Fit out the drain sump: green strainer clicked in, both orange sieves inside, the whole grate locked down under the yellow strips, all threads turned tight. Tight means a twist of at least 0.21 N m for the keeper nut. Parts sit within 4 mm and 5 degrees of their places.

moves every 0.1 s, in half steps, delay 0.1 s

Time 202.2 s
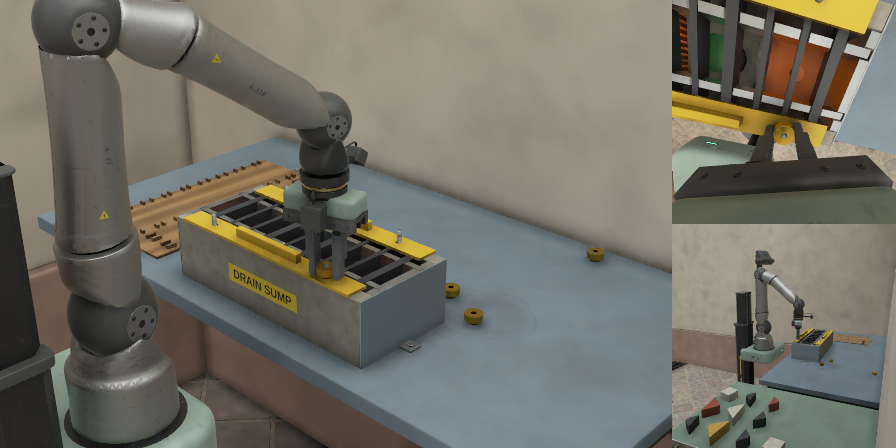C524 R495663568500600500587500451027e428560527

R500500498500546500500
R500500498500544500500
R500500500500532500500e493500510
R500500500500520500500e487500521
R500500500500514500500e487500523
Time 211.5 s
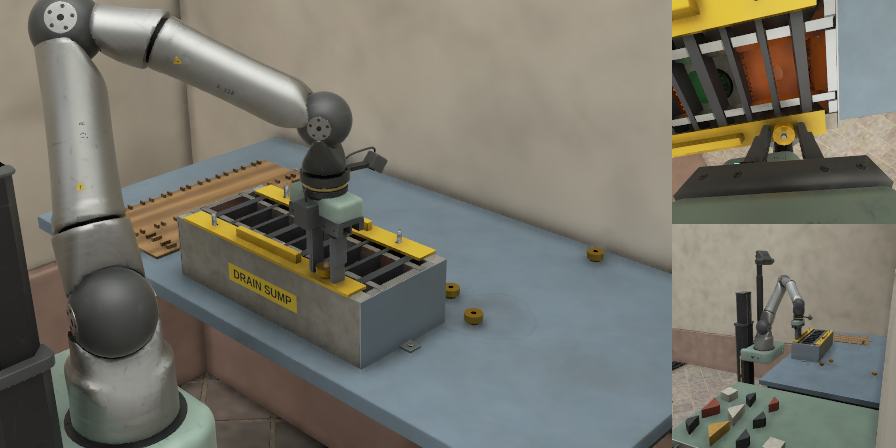C524 R495663568500600500569500427037e410573576

R500500500500476500500
R500500500500488500463
hold
hold
hold
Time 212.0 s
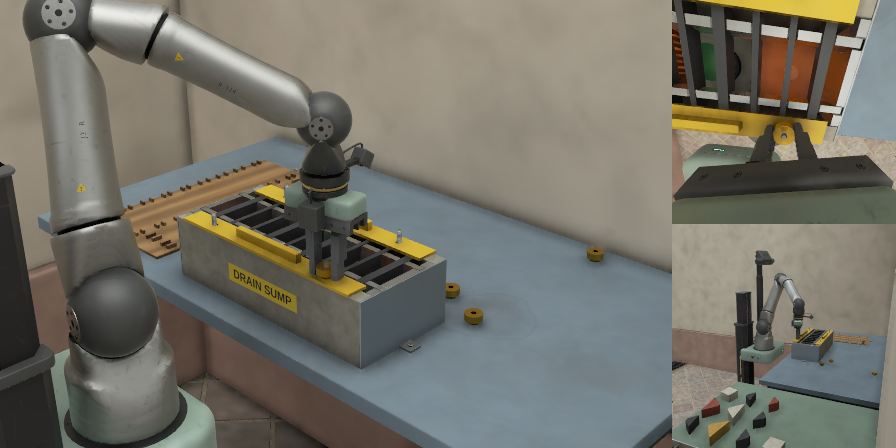C524 R495663568500600500583500445027e411570571

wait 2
R500500500500518500500
R500500498500542500500e492520539
R500500500500576500500
R502500500500594498500
R502500500500578498500
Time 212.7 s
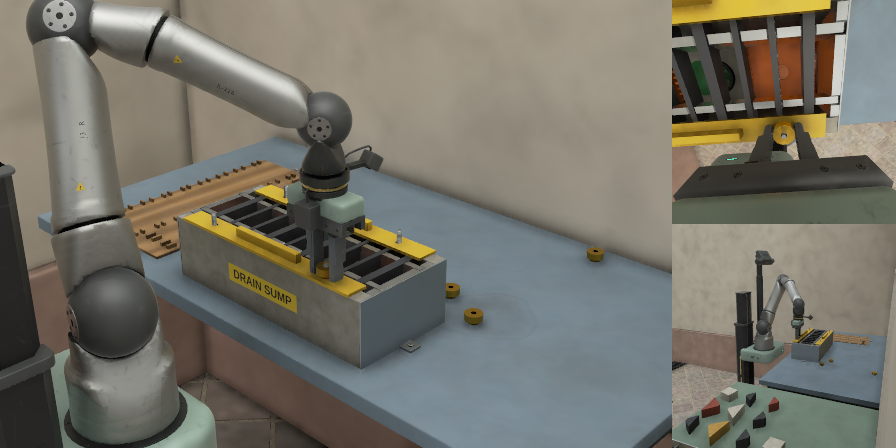C524 R495663568499600500564500423029e410574578

R500500500500550500500
R500502500500524500500
hold
hold
hold
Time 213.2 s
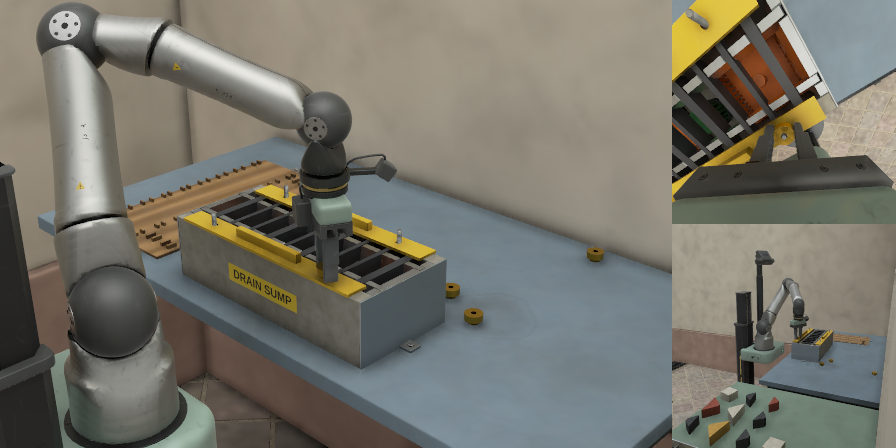C524 R495663568500600500527500404027e410580587

hold
R500500500
R500500500500498500510
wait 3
R500500500500496500500
R500500500500482500500
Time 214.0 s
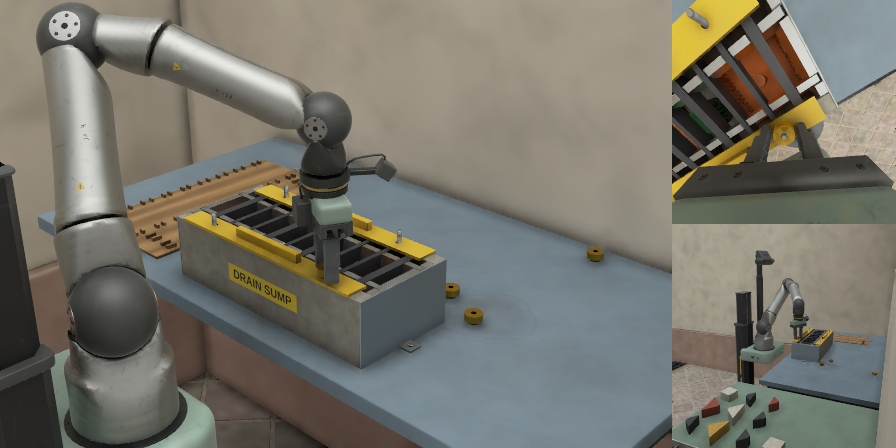C524 R495663568500600500528500404037e410580587

R500500500500462500500
R500500500500434500500
R500500500500414500500e506460437
R500500500500418500500
R500500500500434500500
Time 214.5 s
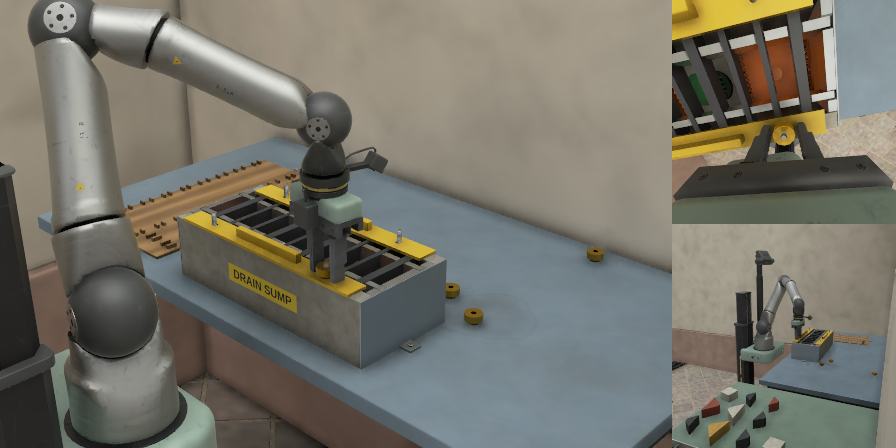C524 R495663568500600500569500427037e410573576

R500500500500458500500
R500500500500480500463
hold
hold
hold
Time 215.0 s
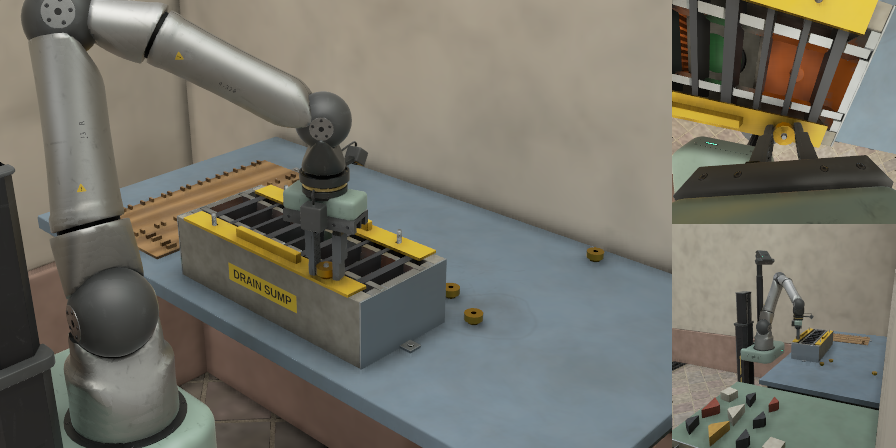C524 R495663569500600500589500455027e412569568

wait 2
R502500500500518500500
R502500498500540500500
R502500500500570500500
R502500500500596500500
R502500500498582500500e493544573
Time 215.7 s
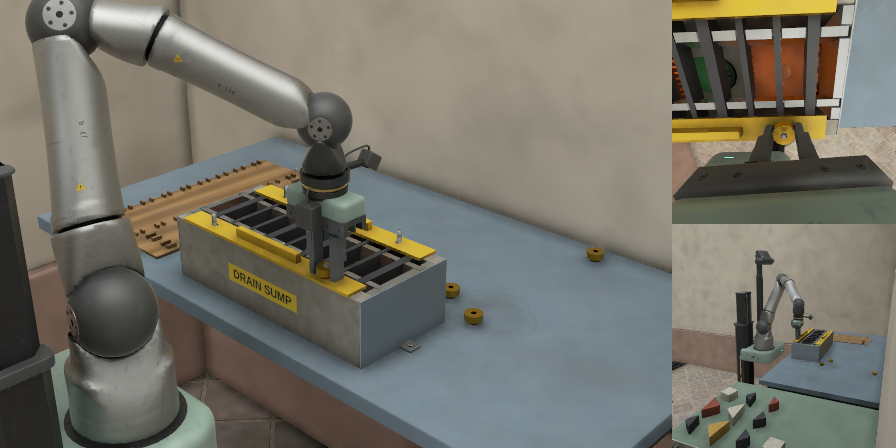C524 R495663568500600500568501426029e411572574

R500500500498552500500
R500502500500526498500
hold
hold
hold
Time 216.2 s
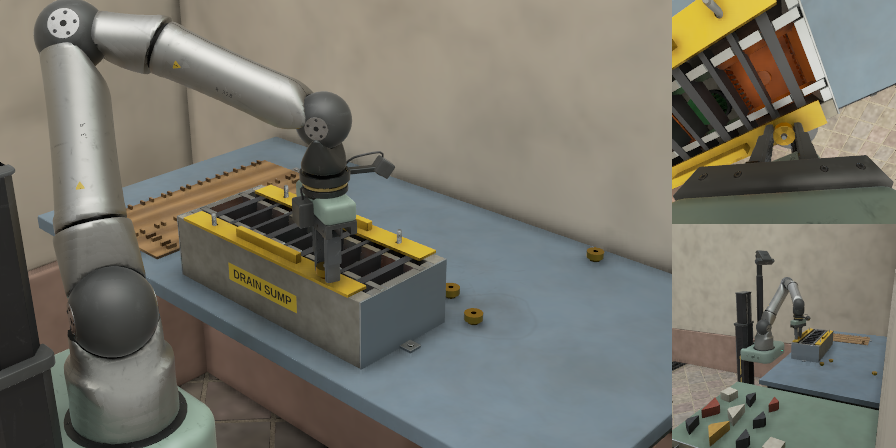C524 R495663568500600500540500408028e410579585

hold
R500500500
R500500500500500500510
R500500500500500500509
R500500500500496500500
R500500500500484500500
R500500500500466500500
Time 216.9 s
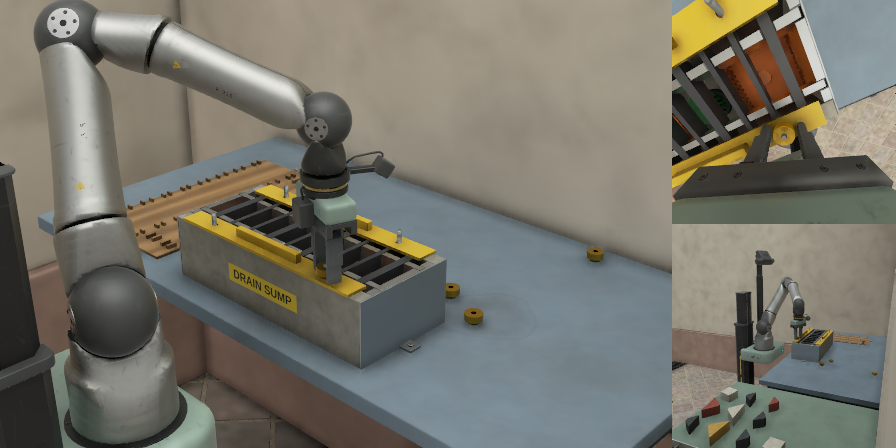C524 R495663568500600500542500409037e410578584

R500500500500436500500
R500500500500410500500
R500500500500400500500
R500500500500404500500
R500500500500420500500e513476445
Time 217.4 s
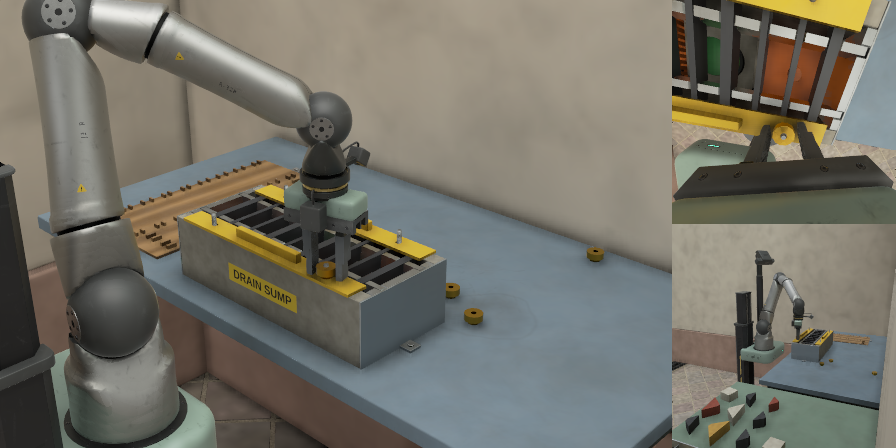C524 R495663569500600500592500460037e412569569

R500500500500442500500
R500500500500466500500
R500500498500484500463
R500500500500494500500
hold
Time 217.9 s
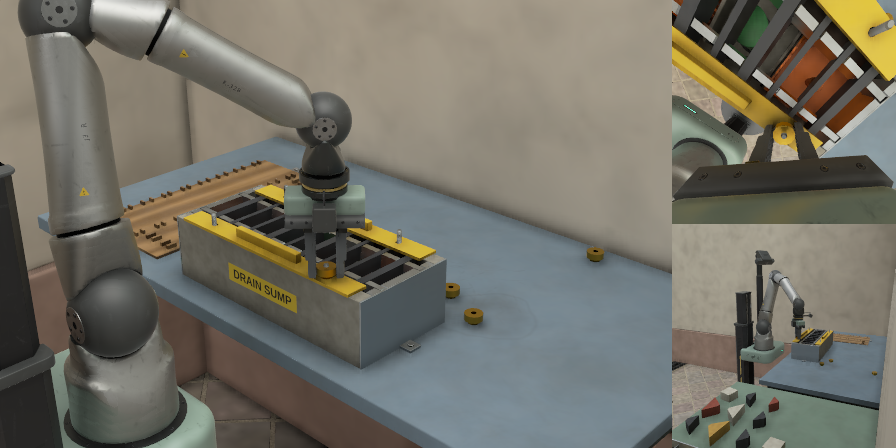C524 R495663568500600500600500499028e414565559

hold
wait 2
R502500500500518500500
R502500500500542500500
R502500500500574498500
R502500500500594498500e483534577
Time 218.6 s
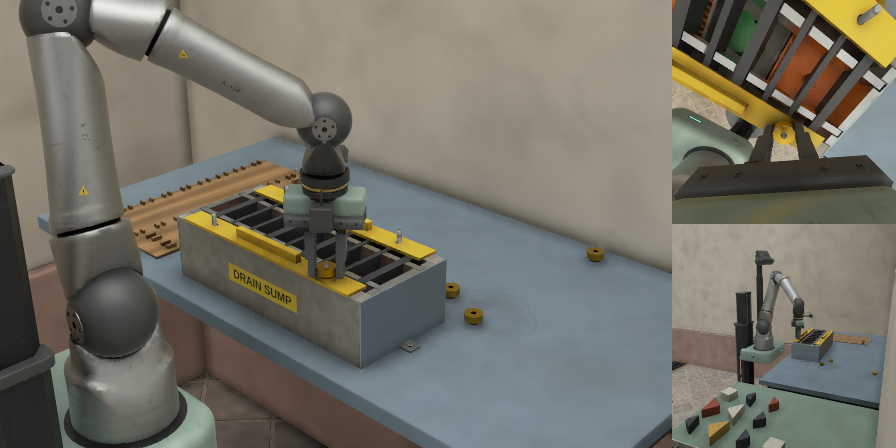C524 R495663568500600500598501480029e413566561

R502500502500578500500
R502502502500550500500
R502502500500526500500
hold
hold
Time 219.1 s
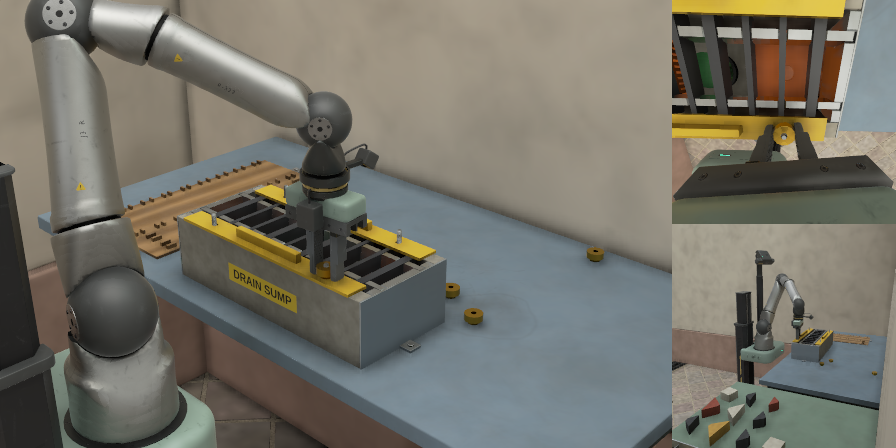C524 R495663569500600500578500437028e411572574

R500500500500506500514
hold
hold
hold
hold
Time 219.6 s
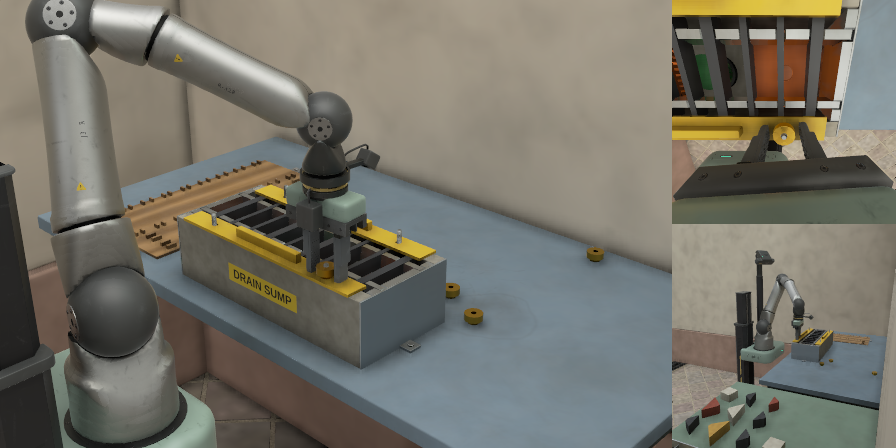C524 R495663569500600500576500435042e411572574

R500486500
R502472500
R506456504500494500500
R517450511500486500506
R540466528500466500500
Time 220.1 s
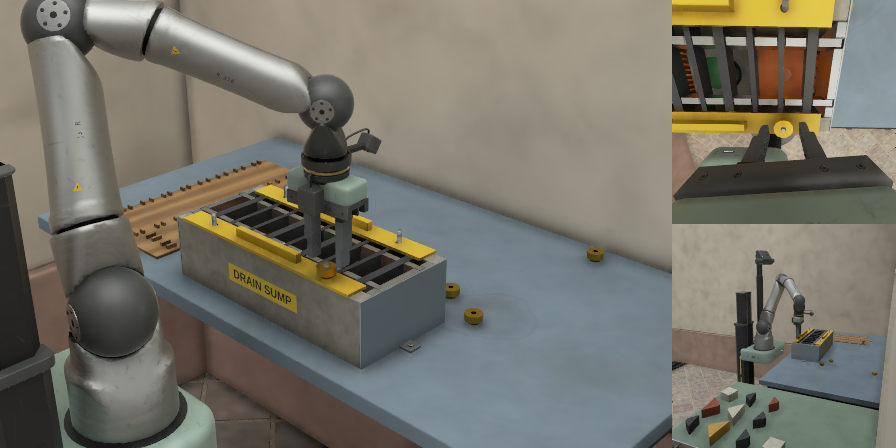C524 R496656569500600500578500438046e409572574

R561486544500448500500
R573496551500438500500e584478463
R574498555500434500500e582494495
R578500559500432498500e573516537
R582502561502428498500e574528553
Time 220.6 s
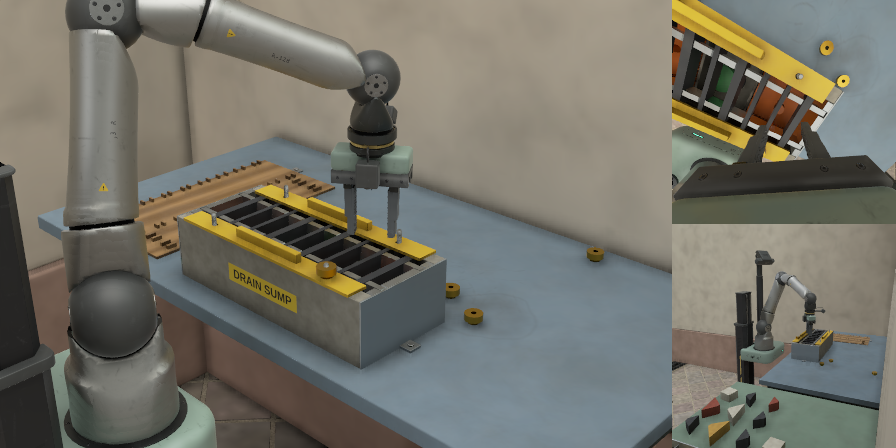C524 R513653582500600499599500486048e426567567

R586506563502426500500e579534551
R588508561500426500500e583538547
R580526559500430500500e577546549
R574548553502434500500e568560564
R559572542502448500500e554568569
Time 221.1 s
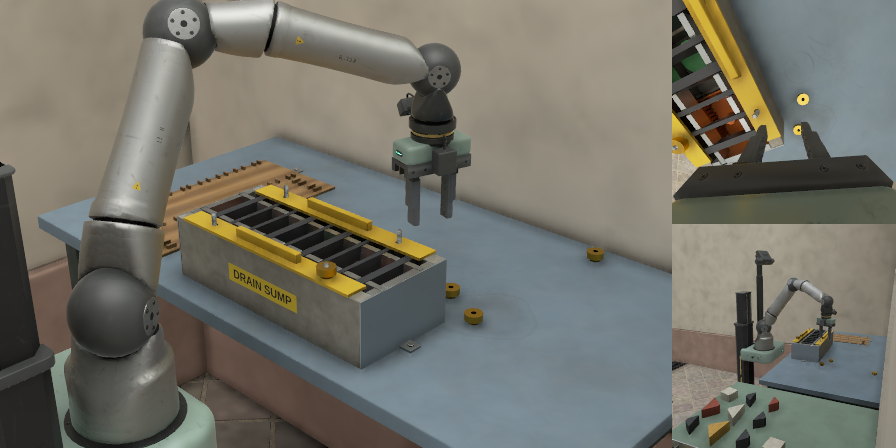C524 R536656598500600500586500551048e447577581

R540592532500464500500e538570566
R523594517500480498500e525558552
R510588505e515544539
R502564500e506534532
R500536500500500500500e500526524
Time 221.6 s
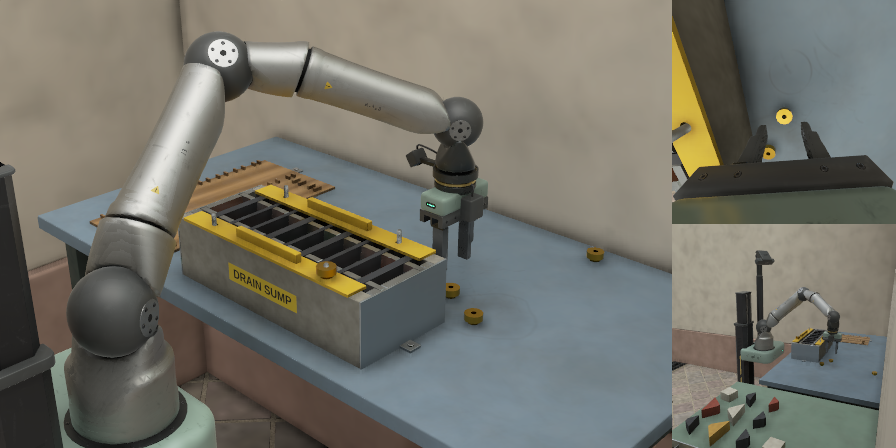C524 R544679604500600500571500570048e457594596

R498514500e499514512
hold
hold
R502506500
R500516500502500500500
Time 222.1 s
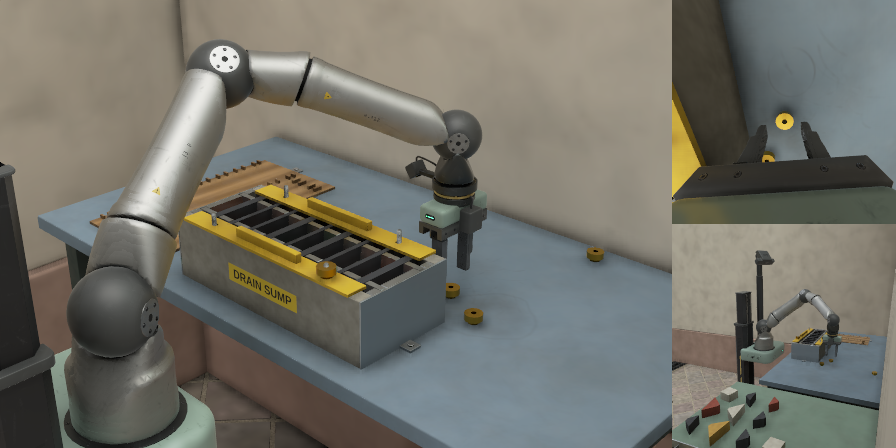C524 R544682604500600500571500570048e457597599

R500530500
R500538500
R500536502
R500526500
R500512500
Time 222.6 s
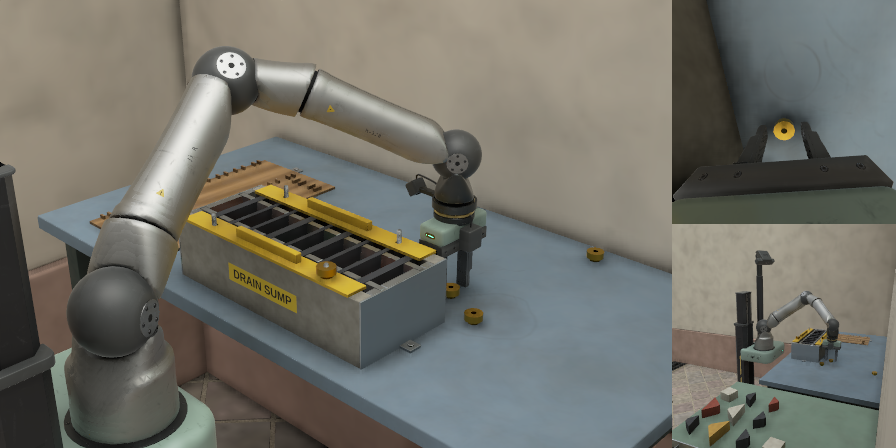C524 R544691604500600501571500570048e459600601

R500504500500500500460
R500500500500500500460
R500500500500500500461
hold
R500498500
R500488500
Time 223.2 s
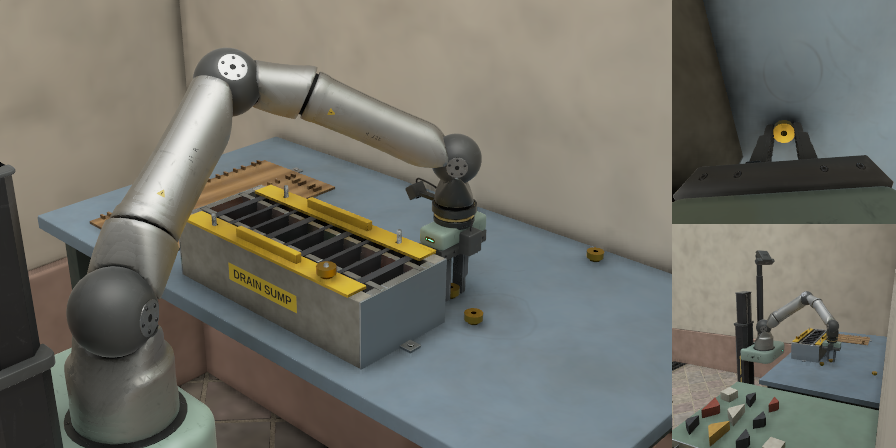C524 R544692604500600501571500570027e459601601

R500470500
R498438500500496500500
R494410502500490500500
R485398509500468500500
R473398516500446500500e469444460
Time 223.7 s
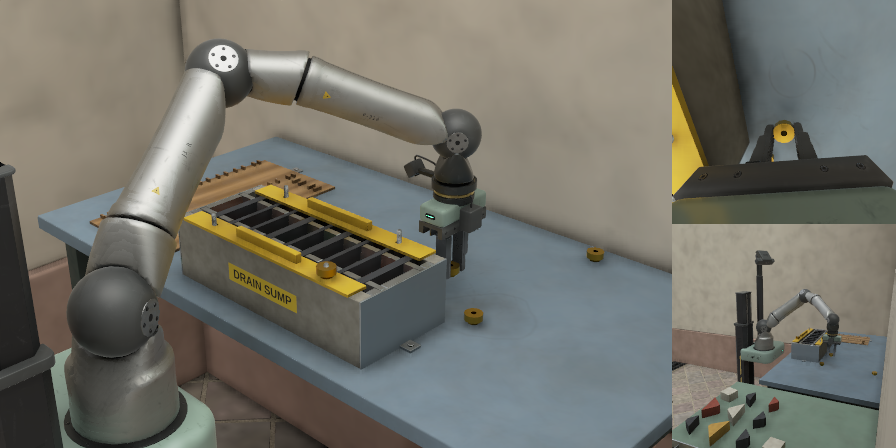C524 R544679604500600501569499573027e456596599

R463402520500426500500e465440452
R457410523498414500500e467446450
R454432527498408500500e469454454
R454458527500406500500e468468470
R452482527500404502500e469480482
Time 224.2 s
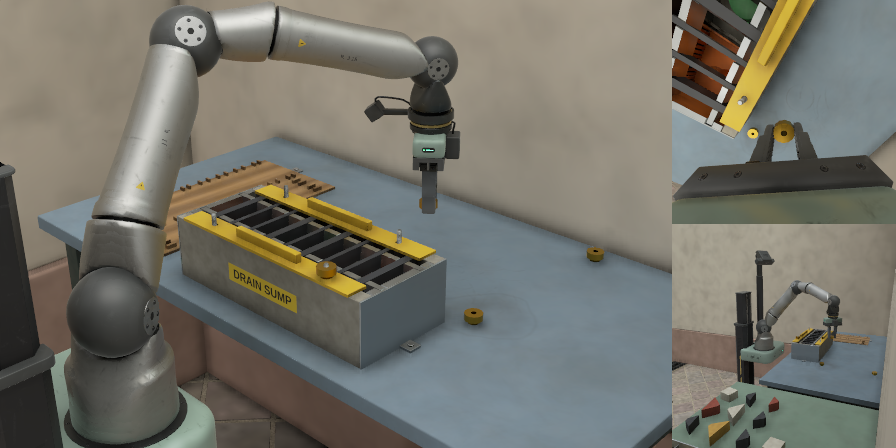C524 R533654610500600500505500600027e447581586

R452496527500404500500e473482484
R454498527500402500500e471486488
R452500527500402500500e473488488
R452502527500404500500e473490490
R454500525500404500500
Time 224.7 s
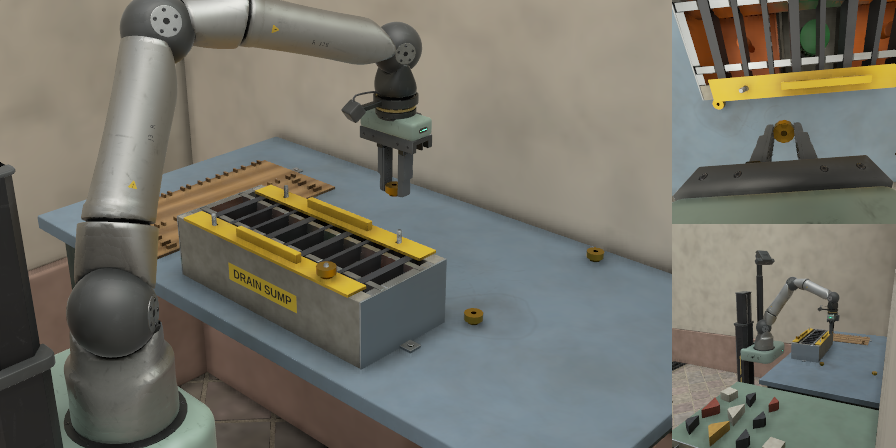C524 R520652617500600500423500564027e439576582

R454498527500404500500e477488487
R454498527500404500500e479490485
R452500529500404500500e477492489
R454500525500404500500e481490487
R452500527500402500500e481492487
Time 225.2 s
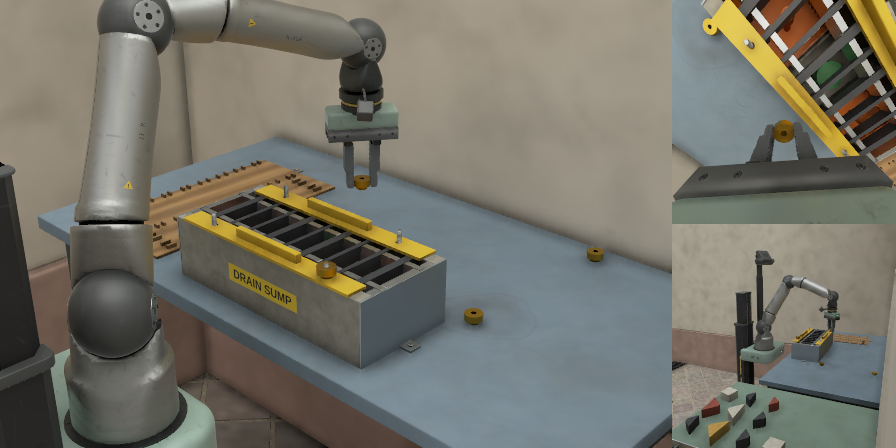C524 R507652625500600500403500478027e432573578

R452500525500402500500e483494489
R452500527500404500500e480496495
R454500527500404500500e484494493
R454500527500404500500e482496493
R454498527500404500500e485496491
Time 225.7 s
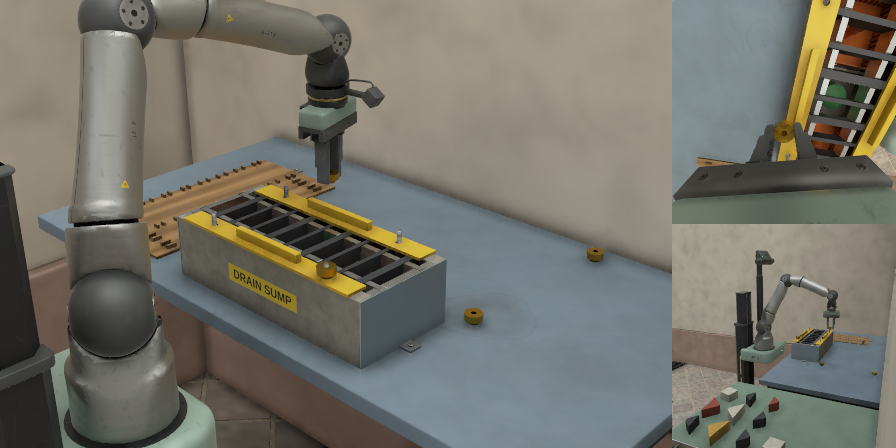C524 R494652632500600500459500409027e427571576

R452500527500402500500
R454500525500404500500
R455500525500408502500
R459500525500416502500
R471508516500438500500e507496492
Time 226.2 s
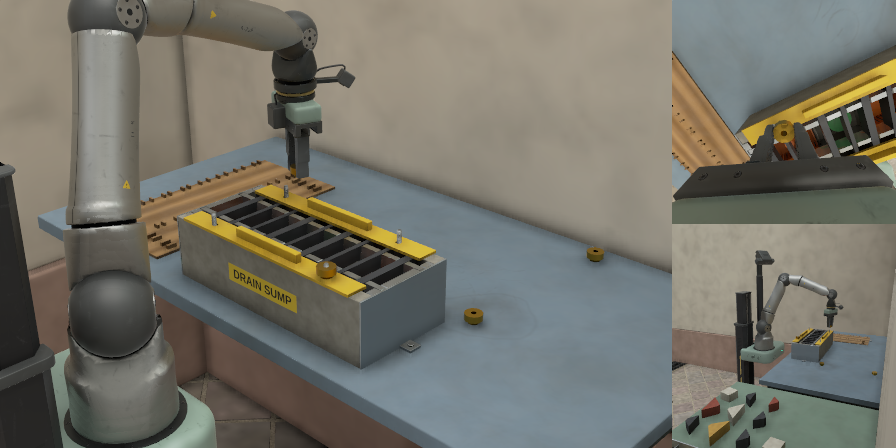C524 R481652640500600499548500412027e425570573

R481516509500462500500e523494484
R492518505502484500500e523496488
R498514502502496500500e512498495
R498508500
hold
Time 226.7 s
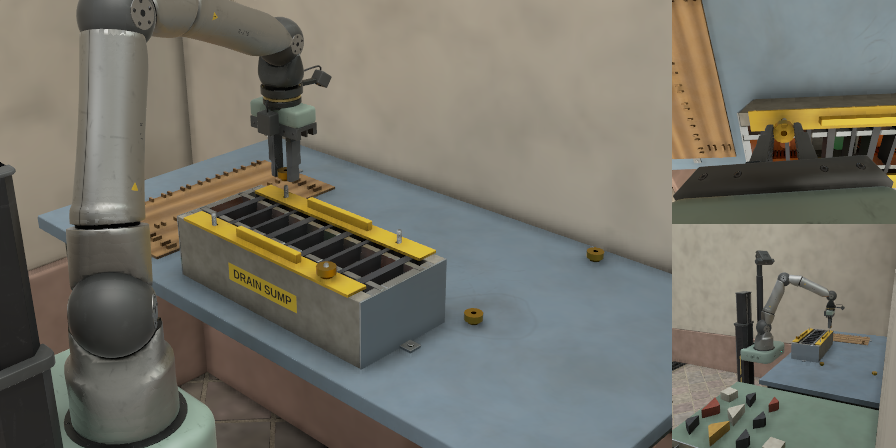C524 R477655642500600500574500432027e429569570

hold
hold
R500506498
R500510496498498502500
R500512496
R502510498500500500500e508500499
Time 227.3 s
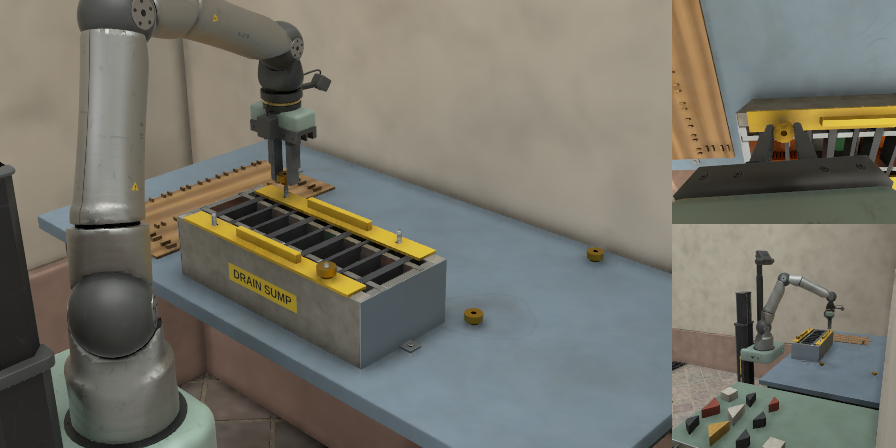C524 R476657642500600500574500433027e429569571

R502506502
R500502504
R496502502
R496500500
R498500498
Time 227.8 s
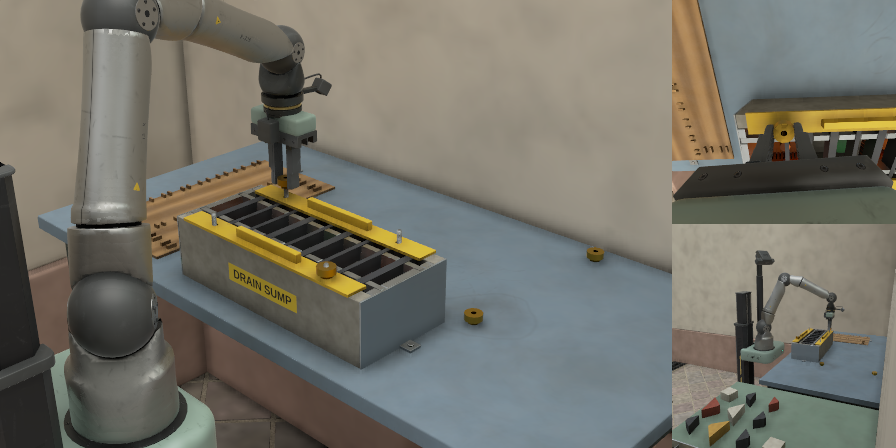C524 R476658642500600499574500433027e430569571

R500502496
R500508498
R500516500
R498518500
R498516500
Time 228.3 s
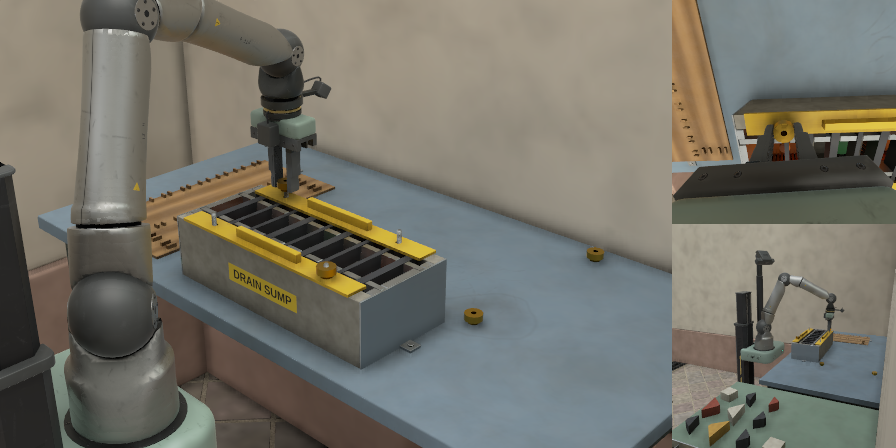C524 R476660642500600500574500433027e430569571

R500510500
hold
hold
R500506500500518500500e489504509
R500506500500540500500e471510520
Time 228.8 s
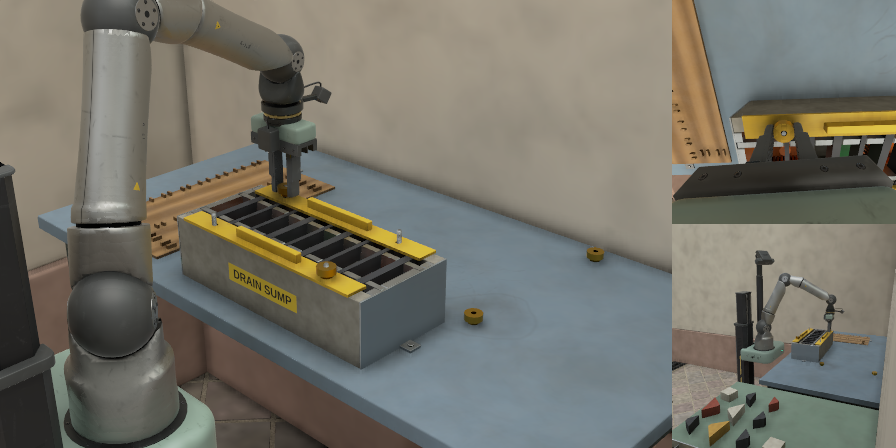C524 R476662642500600500573500431027e430570572

R500506500498572500500e452518533
R500506502500600500500
R500506502500614500500
R500506502500616500500
R500506502500616500500
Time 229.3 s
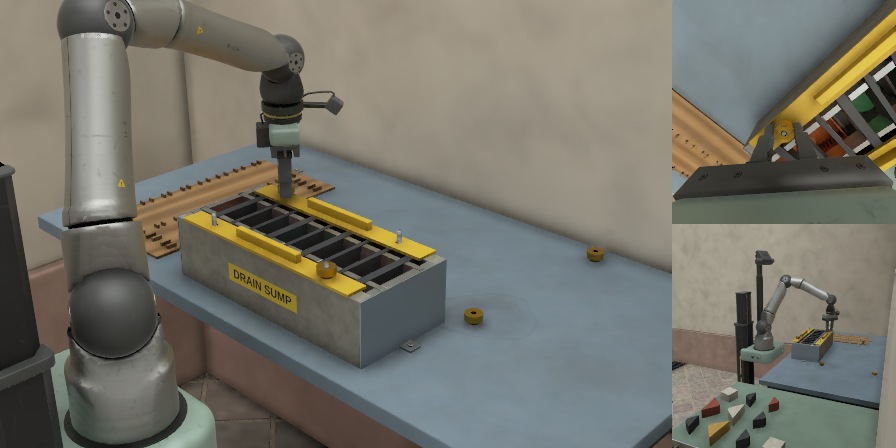C524 R476662642499600500500500400027e420573578

R500506502500616500500
R500506502500616500500
R502506502500616500500
R502506500500616500500
R502504500500616500500
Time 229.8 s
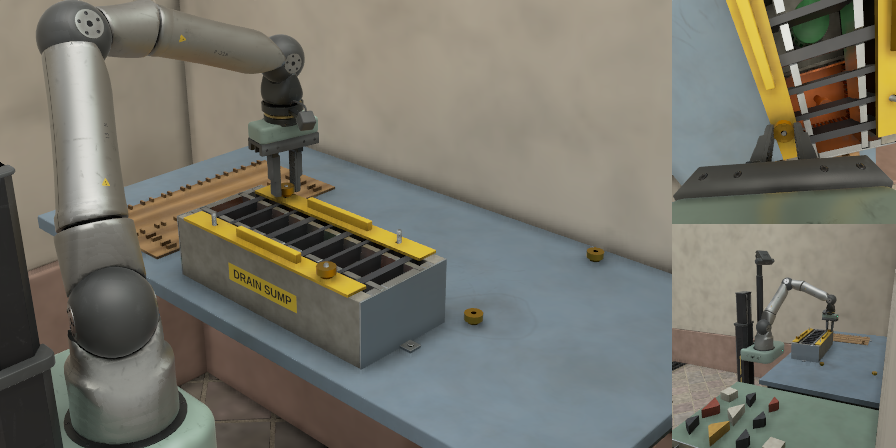C524 R477662642500600501411500454027e410579586

R502504500500616500500
R502504500500616500500e476528526
R502504500500616500500
R502504500500616500500
R502504500500616500500
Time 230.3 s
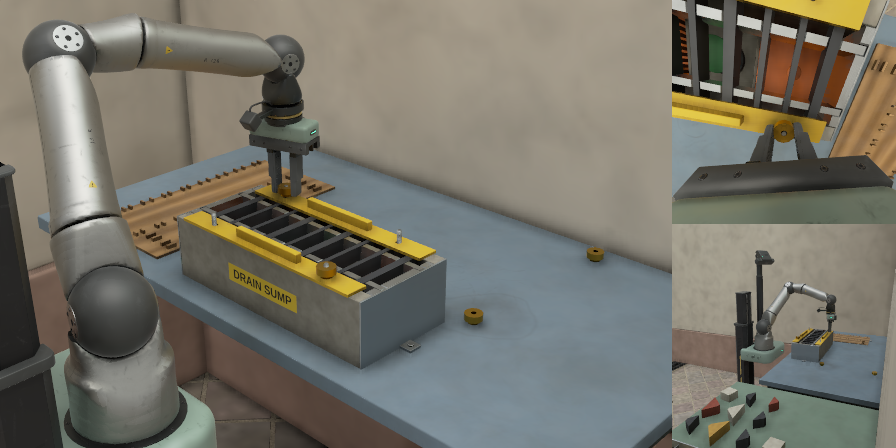C524 R477662642500600501418500557027e402588593

R500504498500616500500
R500504498500616500500
R500504498500614500500
R500504498500614500500
R500504498500616500500e484554533
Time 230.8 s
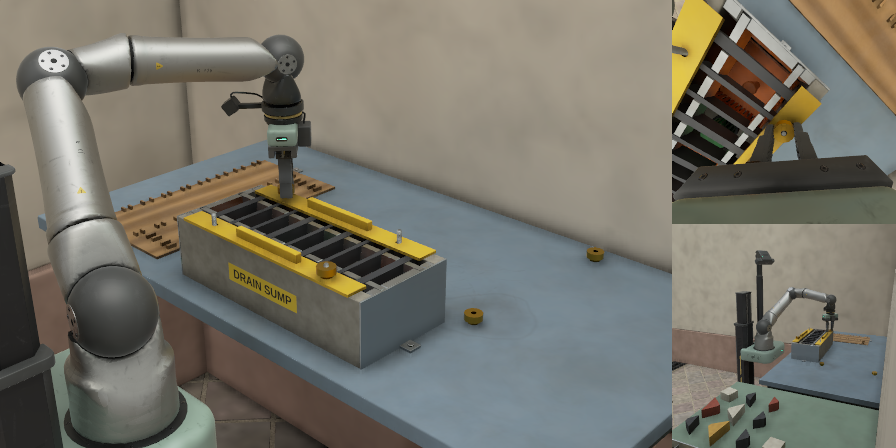C524 R477662642501600500512500599027e396599602

R500504498500614500500
R500504500500608500500
R498504500500590500500
R498504500500570500500e495534516
R500504500500544500500
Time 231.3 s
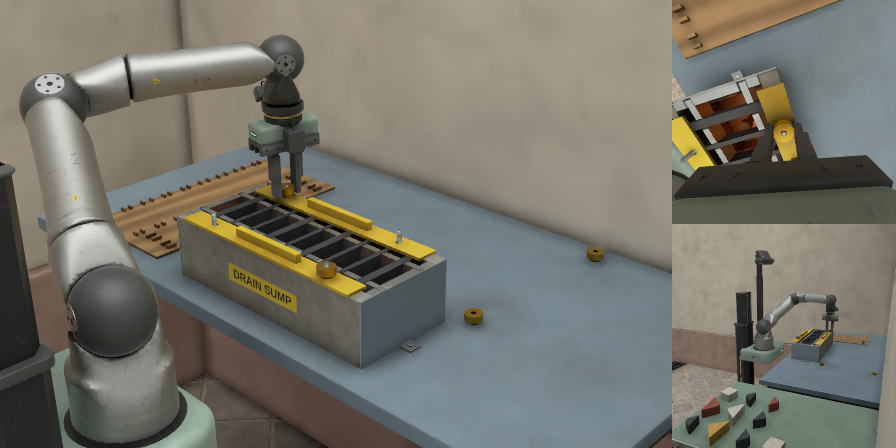C524 R477662642500600499588500548027e393611609

R500504500500522500510
R500504500500510500500
hold
hold
R500500500500496500500
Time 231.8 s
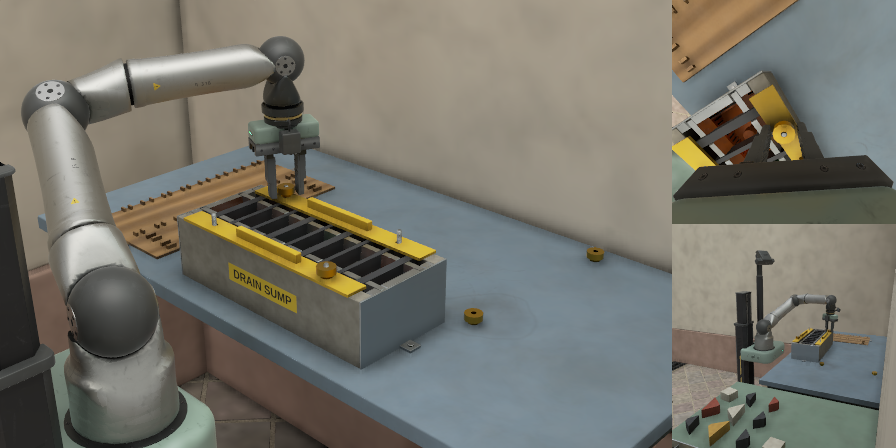C524 R477663642500600499594500534037e393614610

R500500500500482500500
R500498500500462500500
R500498502500430500500
R500500502500402500500e503464480
R498500502500390500500
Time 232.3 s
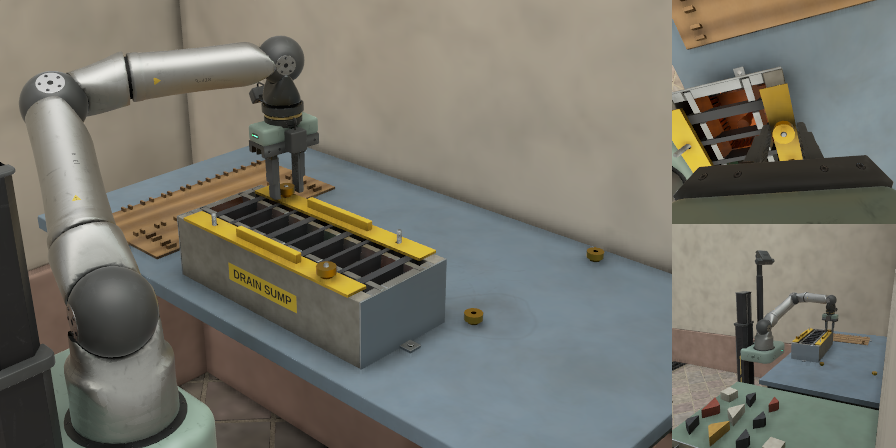C524 R477663642500600499573500568037e393610608

R498500500500386500500
R500500500500386500500e512454473
R500500500500386500500
R500500500500386500500
R500500500500386500500
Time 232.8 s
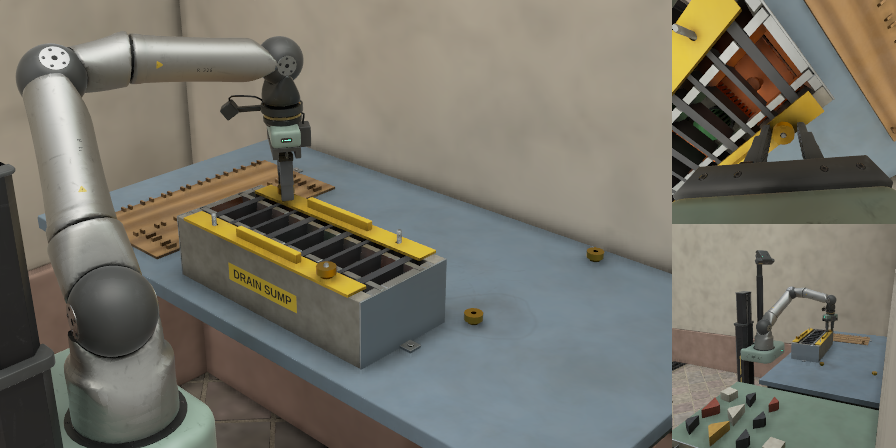C524 R477663642501600500474500597037e396598601

R500500500500386500500e524460470
R500500500500386500500
R500500500500388500500
R500498500500388500500
R500498500500386500500
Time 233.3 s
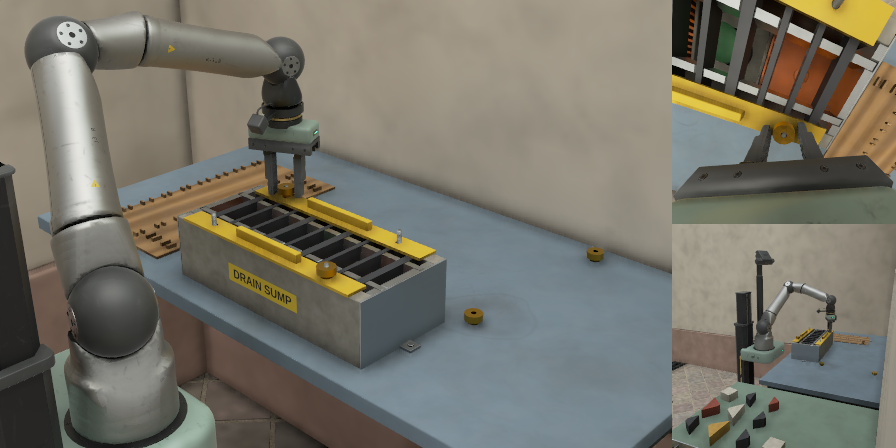C524 R477663642500600501403500523037e403586592

R500500500500386500500
R500500500500386500500
R500500500500388500500
R500500500500388500500
R500500500500388500500
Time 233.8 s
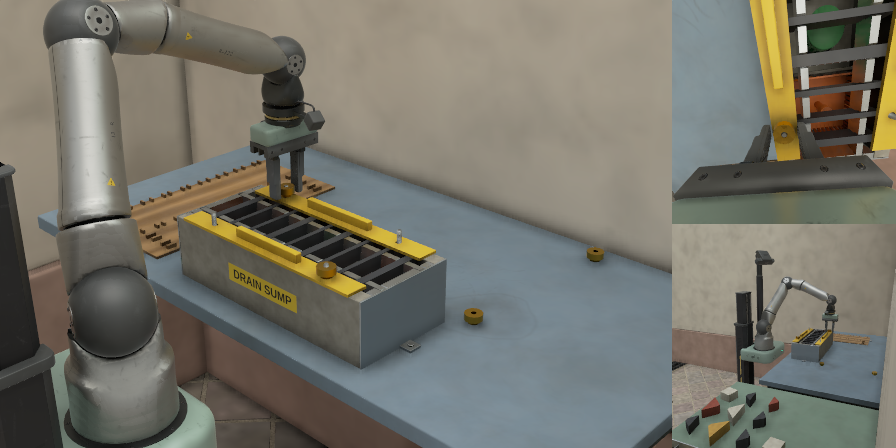C524 R477663642499600500434499425037e413577584

R500500500502388500500
R500500500502394500500
R500500498500412500500
R500500500500434500500
R500500500500458500500
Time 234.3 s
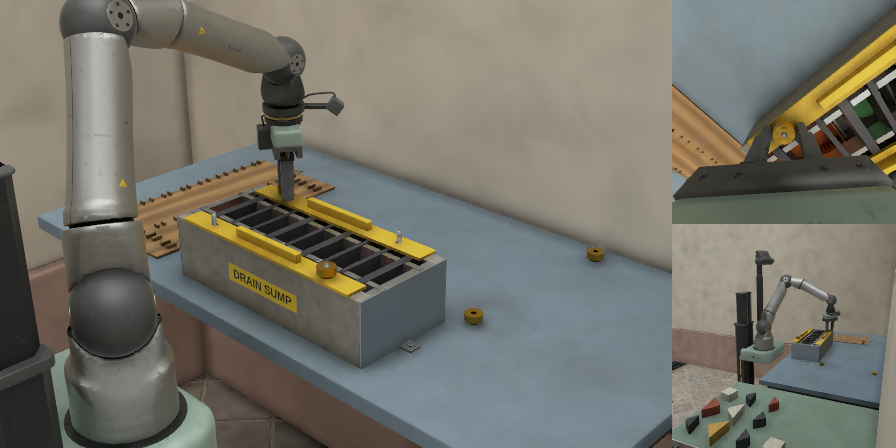C524 R477663642499600500522500403037e421573579

R500500500500480500463
R500500500500494500500
hold
R500500500500500500500
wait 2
R500500500500518500500e502500498
